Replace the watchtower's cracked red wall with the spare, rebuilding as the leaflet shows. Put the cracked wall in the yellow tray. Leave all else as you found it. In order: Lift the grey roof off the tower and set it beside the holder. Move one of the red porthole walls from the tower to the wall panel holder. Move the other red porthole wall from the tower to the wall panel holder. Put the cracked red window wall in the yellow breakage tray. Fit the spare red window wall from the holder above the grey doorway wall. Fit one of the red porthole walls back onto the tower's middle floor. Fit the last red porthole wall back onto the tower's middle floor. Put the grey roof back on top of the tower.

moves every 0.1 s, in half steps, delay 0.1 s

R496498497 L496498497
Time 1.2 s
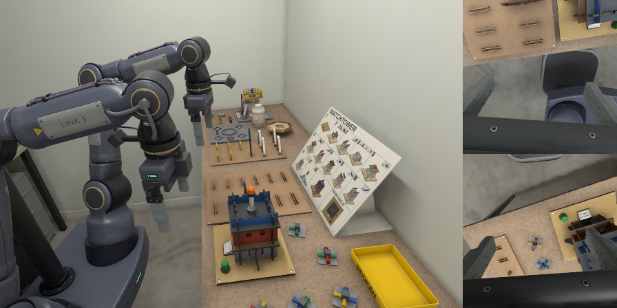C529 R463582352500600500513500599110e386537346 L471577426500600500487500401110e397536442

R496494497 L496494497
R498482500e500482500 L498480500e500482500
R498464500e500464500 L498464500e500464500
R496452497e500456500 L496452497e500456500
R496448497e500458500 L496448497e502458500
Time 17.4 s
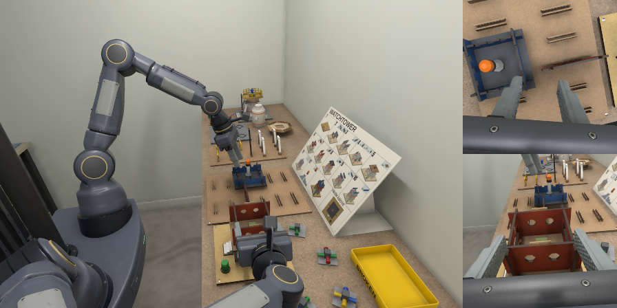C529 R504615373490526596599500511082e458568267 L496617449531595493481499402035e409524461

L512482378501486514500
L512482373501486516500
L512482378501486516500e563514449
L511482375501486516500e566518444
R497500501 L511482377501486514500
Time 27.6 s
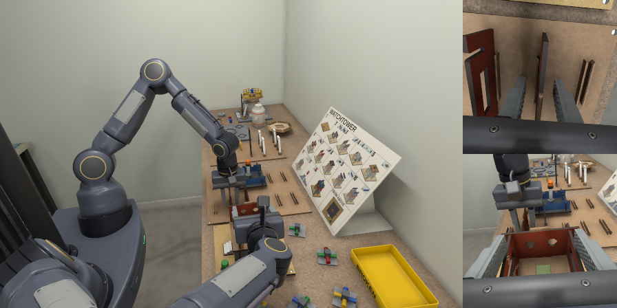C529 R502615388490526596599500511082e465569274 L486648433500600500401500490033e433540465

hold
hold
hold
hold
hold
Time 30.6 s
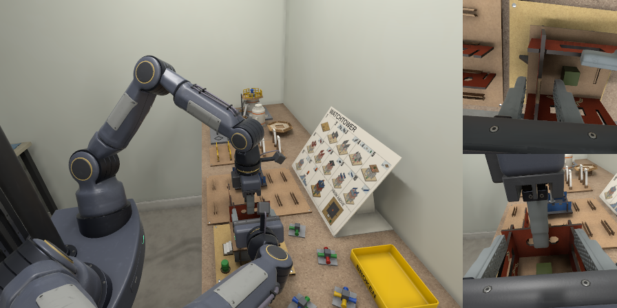C529 R502617389489522597599500511082e466573274 L501626397499600501512501401033e441533435

L499522502
L497504501
hold
hold
hold
hold
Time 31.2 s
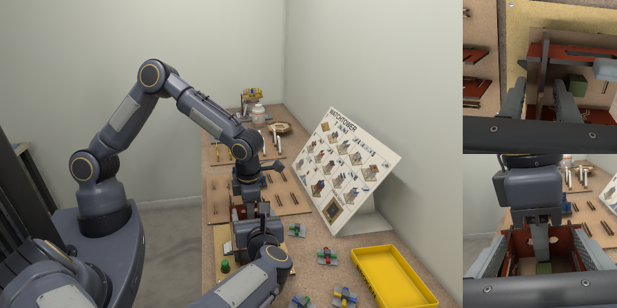C529 R502617389489521597599500511082e466574274 L501630398500600500511501401033e443536435

L500498500498500499467
hold
L499498502500500500500
hold
hold
hold
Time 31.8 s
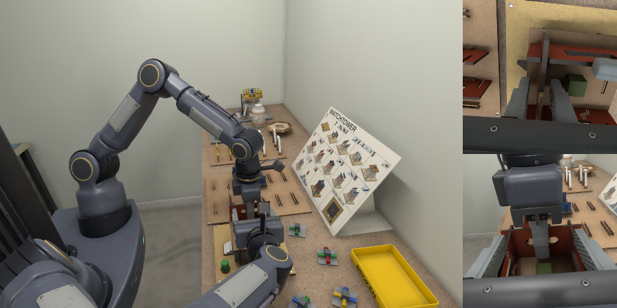C529 R502617389489521597599500511082e466574274 L501630398500600500511500401017e443535435

hold
hold
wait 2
L499484502
L499468502
L500452500
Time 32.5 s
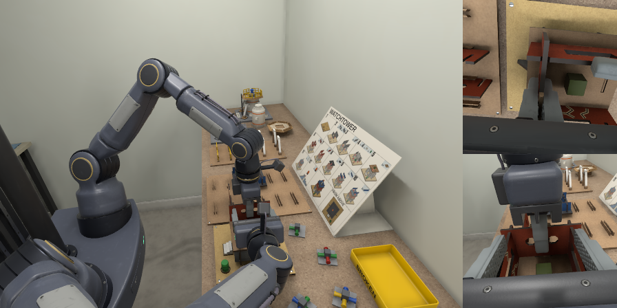C529 R502617389489521597599500511082e466574274 L501629398500600500511500401004e443535435

L500440500e486486509
Re504502505 L502436501
L502440501
L502434501
L503436504501502498500
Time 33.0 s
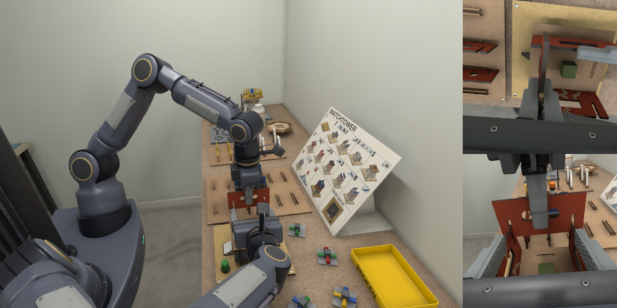C529 R501617389489522597599500511083e466574273 L501617398499600500511500401004e439532436

L507452517501514498500
R502524496 L508480531500528500500
R502512496 L513496543500548500500
R501492494 L516502551500564500500
R500466479489502499500 L518504557500572500500
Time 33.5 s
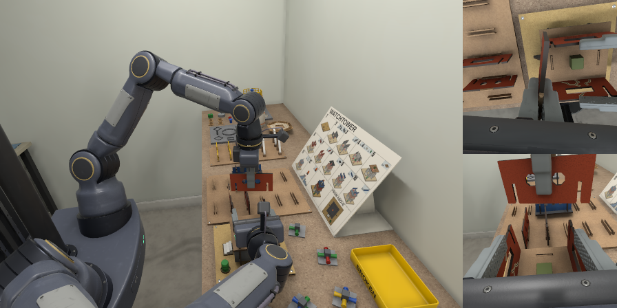C529 R502617389489523597599500511082e466574274 L504608405500600500484500401004e437531440

R493444467486500497460 L518504561500576500500
R484462478466500496460 L515506562500574500500
R483492493444500495460 L516508565500572500500
R482506504436500493461 L518510564500574500500
R478510507434500492500 L518512559501574498500
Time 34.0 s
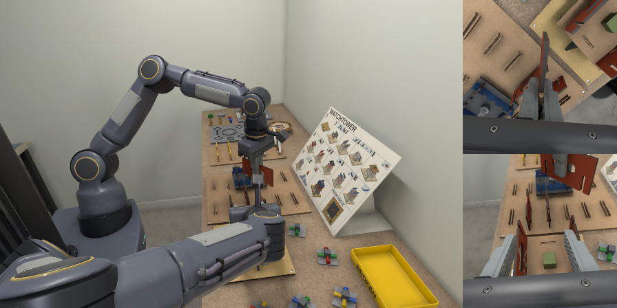C529 R500610384491552585599501511051e458550280 L509610421499600500425500434004e438535449

R477510506432500491500e470416600 L516520551501574498500
R478506504432500491500 L514532546500572500500
R478506502433500494500 L512560542500552500500
R478504502433500494500 L510588537500530500500e522546532
R480502503437500492500 L506604523
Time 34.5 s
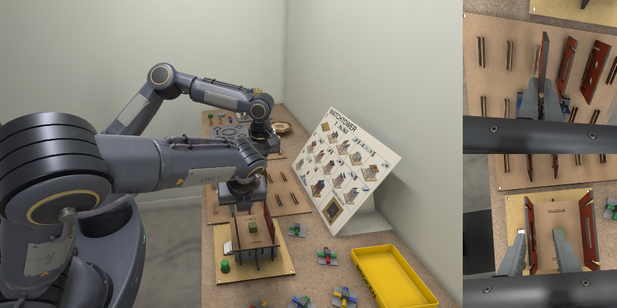C529 R495613385495592539599501511033e450528306 L514621435500600500401500486004e441543457

R480500503445500494500 L501604507
R484500501457500496500 L498582499501500498500
R491500500475500496500 L498550499
R494500499488500498500 L498524499
hold
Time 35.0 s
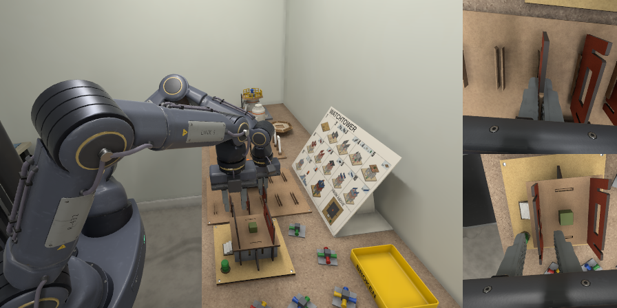C529 R491613385500600501599500510033e449525325 L514642437500600500401500489004e446552461

hold
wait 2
R496500500
R496502500 L497498496
hold
hold
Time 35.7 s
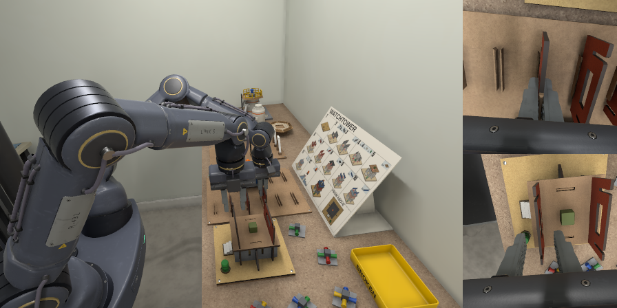C529 R491613385500600500599500510033e449525326 L514642436500600500401500489004e446553461

hold
L497510501500502500500
L499520502
L497524501
L498520499
L498512499
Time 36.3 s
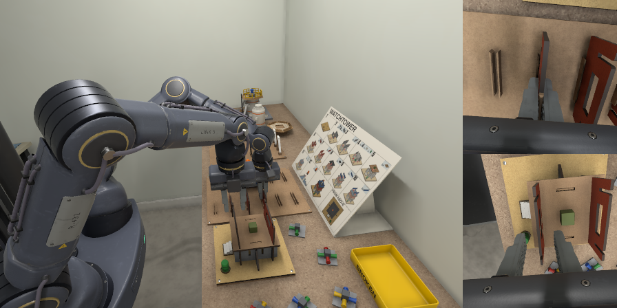C529 R491613385500600500599500510033e449525326 L514647437500600500401500490004e447554461

L498504499502500501500
hold
hold
L498498499498500499529
hold
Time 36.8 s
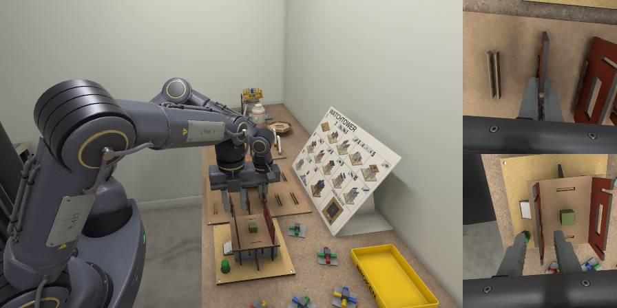C529 R491613385500600500599500510033e449525326 L514648437500600501401500490004e448555461

R498498499
hold
hold
hold
hold
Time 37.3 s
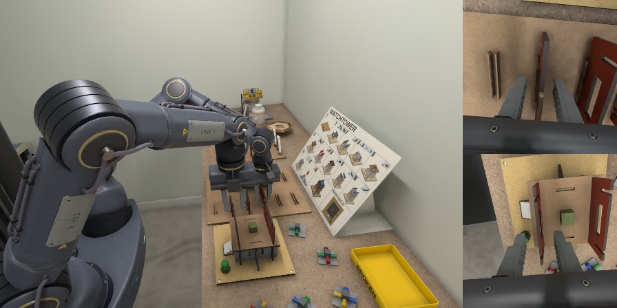C529 R491613385500600500599500510033e449525326 L514648437500600500401500490033e448555461

hold
L498482499
L498460499
L499428497
L497406494
L489402478489500499500
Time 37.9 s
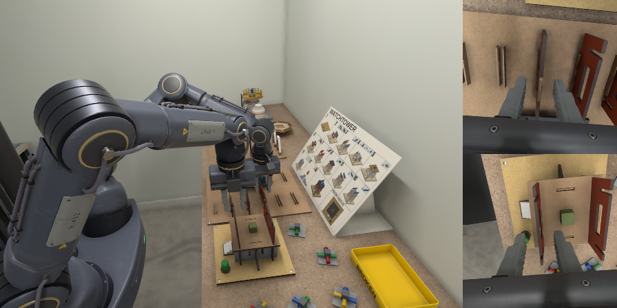C529 R491613385500600500599500510033e449525326 L514637436500600500401500490033e446551460

L479412458474500498500
L471444435453500495500
L464470418437500494500e460512563
L460486409431500493500e465530572
L458490403429500492500
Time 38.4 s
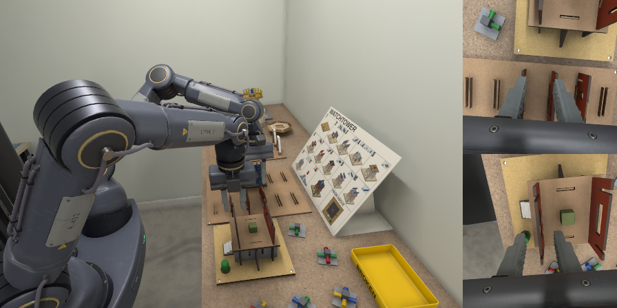C529 R491613385500600500599500510033e449525326 L508621421504593464401500490033e436545468

L464500402436498493500
R499502497 L472512404444498495500
R499510497 L486536411466500496500
R499522497 L498554422
R499536497 L501554437
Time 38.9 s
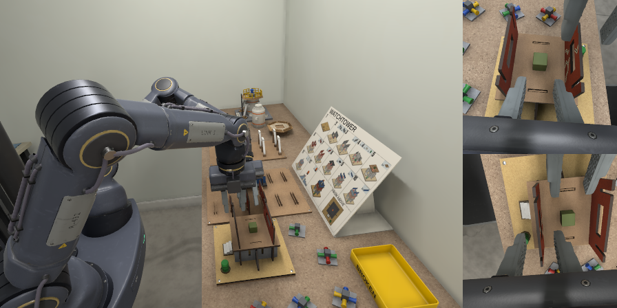C529 R491615385500600500599500510033e449525326 L501625397508567427401500489033e433558481

R500544496 L502542462
R499538497 L499532486
R499526497 L498528495
R498510499e510508498 L497520501
R498504499
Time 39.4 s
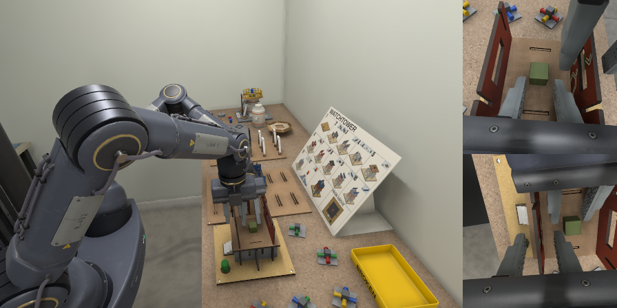C529 R491624385500600500599500510033e452527328 L502633389508566426401501489033e440564478

L497522501504500502500
hold
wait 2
R501498498
R503496499
hold
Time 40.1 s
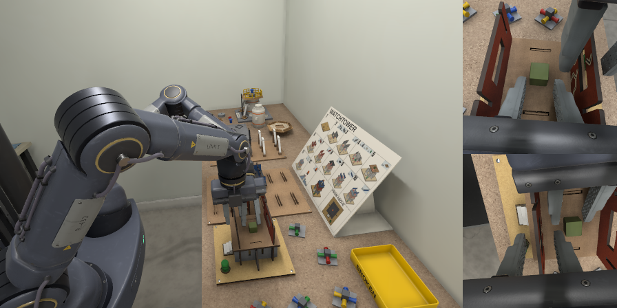C529 R491624385500600500599500510033e453528327 L502633389508566425401500489033e440565478

hold
hold
R499498497500500500467
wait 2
R498500499
hold
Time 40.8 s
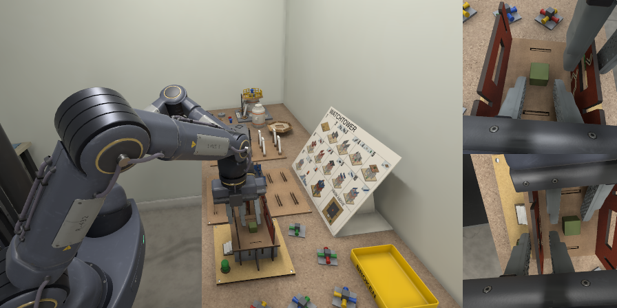C529 R492624385500600500599500510015e453528327 L502633389508566425401500489033e440565478

hold
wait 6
R498494499
R498486499
R498480499
R499474497 L495518502
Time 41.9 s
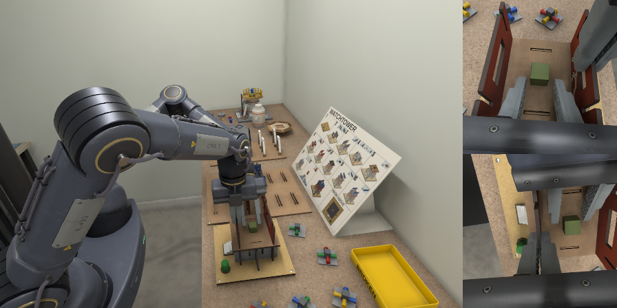C529 R492623385500600500599500510003e453528327 L502633389508566425401500489033e440565478

R501472480 L495504502504500502500
R504478454 L497486505502500501500
R507482422 L497458528
R509482396 L491436556
R518486383 L489438580505500498500
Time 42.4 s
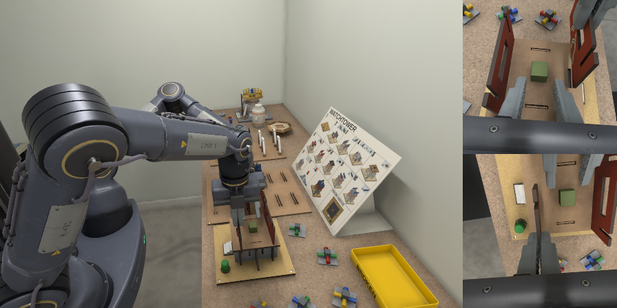C529 R493617373500600500599500510003e449525320 L502627394508566426401500489033e438562479

R532490388499500497500 L491454586515500501500
R564498412500500487500 L495486583536500505500
R599508437502500474500e514514478 L497516580557500507500
R619516472503500468500e536524496 L498532576568500509500
R625520498502500465500 L498536578569500507500
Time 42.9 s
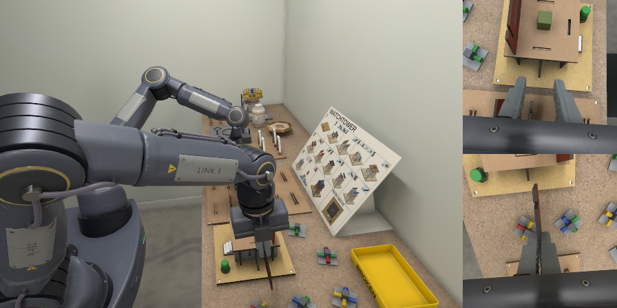C529 R511617349512599502599488510003e445524308 L500622416506586450401500489033e428548477

R629520512503500463500 L499532579564500507500
R626518514503500463500 L499526570555500506500
R625518516503500463500 L498518551543500504500
R625518516503500463500 L498512530529500501500
R628518515503500463500e557554530 L497506514515502501500
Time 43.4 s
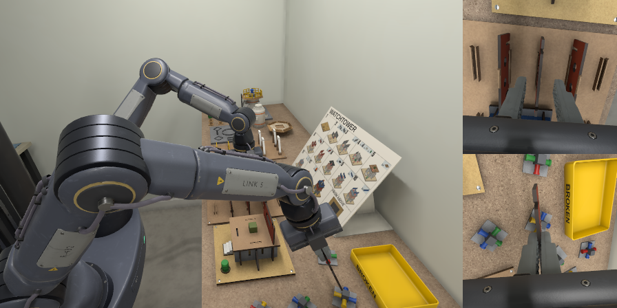C529 R545622352543590504590457509003e458532314 L500629434500600496401500489033e433540464

R627516517505500464500
R616516516504498466500
R603514514502498470500
R579508512503500477500
R551504511504500484500
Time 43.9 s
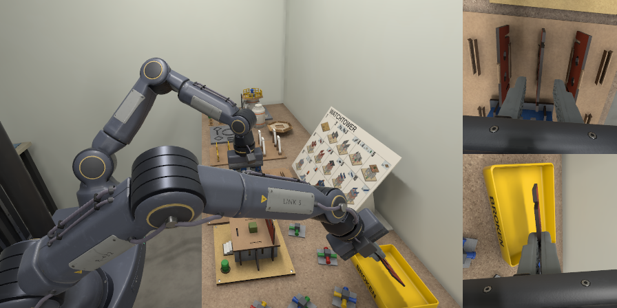C529 R577627355566574507574433509003e471547322 L500630435500600501401500490033e434539463

R524500506
R505498503500500496500
hold
hold
hold
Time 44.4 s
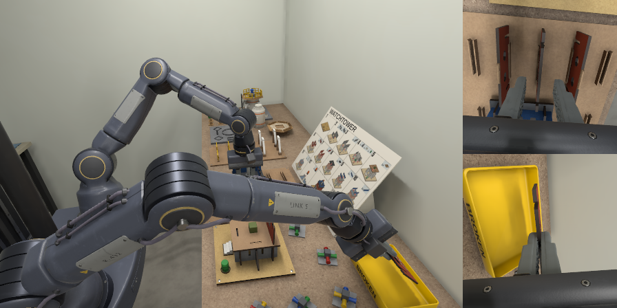C529 R581627356571570507570429508003e474552325 L500630435500600501401500490033e434539463

hold
L497500501
hold
hold
L498500499
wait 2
R509516500 L498514499
R520536501 L498532499500498500500
R529556501 L499556502e522530509
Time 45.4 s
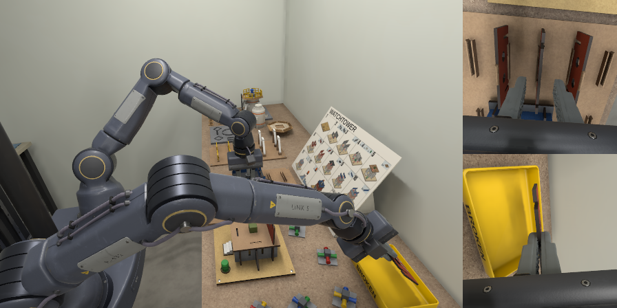C529 R583630356570571507570429508003e475553325 L500632435500600501401500490033e434540463

R532562503 L497568501
R524556501 L497558501
R513540500 L498538499
R503518499 L498518499
R498504499
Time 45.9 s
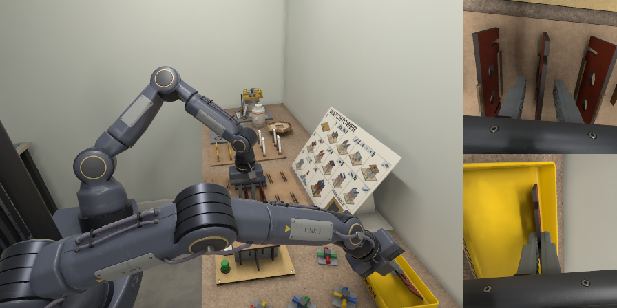C529 R589644356570571507570429508003e481567328 L500646435500600500401500489033e439546464

hold
R498498499502502501540 L498498499498500499467
R498498499502502501540
R497498501500500500540 L498498499500500500500
R496498500500500500540
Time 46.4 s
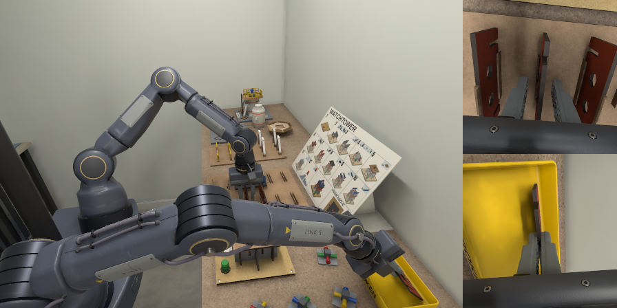C529 R589644356570571507571429507003e481568328 L500647435500600500401500489022e440547464

R496498500500500500540
R498498499500500500537
hold
hold
hold
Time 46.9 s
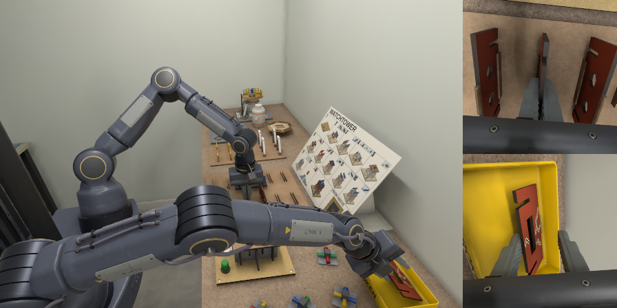C529 R589644356570571507571430507050e481568328 L500647435500600500401500489003e440547464

hold
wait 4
R496496500
hold
hold
hold
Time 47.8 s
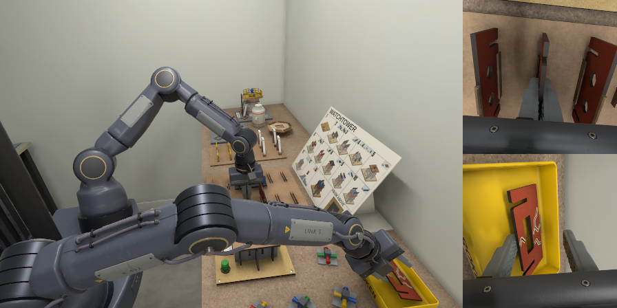C529 R589644356570571507571430507055e481568328 L500647435500600500401500489003e440547464

R489500499499500506500 L498478499
R481500497498500512500 L498454499
R475492496498500512500 L498418499
R475484496499500511500 L497396494
R474464498 L493394467
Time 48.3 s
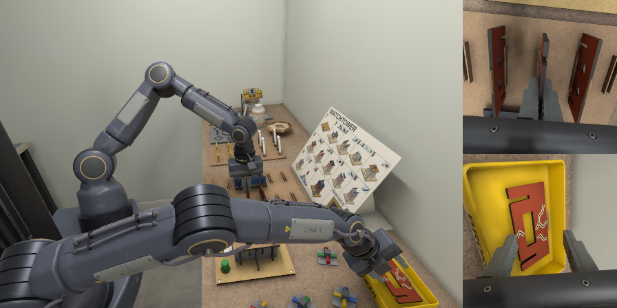C529 R586643356565576506576435508055e481567327 L500634435500600500401500489003e436543464

R476444499501500503500e484462483 L485416434
R474428498 L481454399
R473430495 L477490380
R478442500 L476504370
R485464499 L475506372e537506447
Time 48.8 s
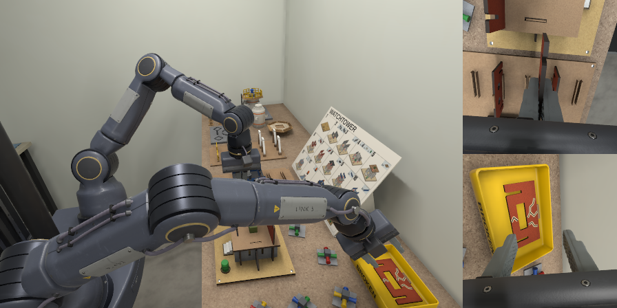C529 R579628355563577507577437508055e476555323 L496620411500600500401500489003e434535455

R492480498 L477508377
L479514390
L485524429
L492532473
L497522496
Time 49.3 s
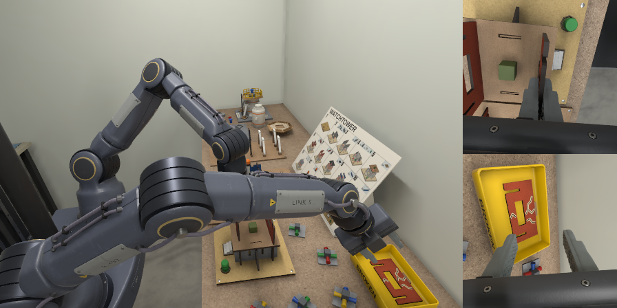C529 R578624355563578507577437507055e474551322 L491625385500600500401500489003e443537440

hold
hold
L497498501
R497498501
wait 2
L499498502
hold
R499498502
L497498501
